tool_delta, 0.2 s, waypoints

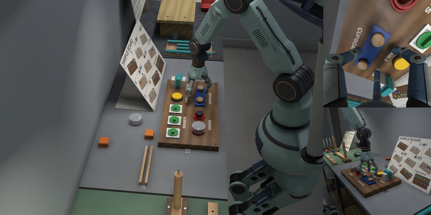R 169 1152 1497, 0 100 0, -100 0 8, 77, tips 0 -47 147, 41 23 146, -40 23 147. Base. Camera 1982, 0 64 77, 100 0 0

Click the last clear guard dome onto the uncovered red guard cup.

R532541485500500492502t500499500i501501500m499500500 B500500500
